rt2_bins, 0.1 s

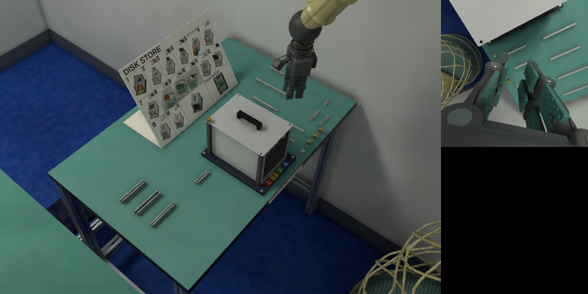R 581 -397 245, 1 -2 -100, 24 -97 2, 24. Base. Camera 699 627 1187, 6 -63 -77, -99 -10 0

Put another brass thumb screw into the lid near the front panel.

0 121 128 128 128 128 145 201 128 128 128
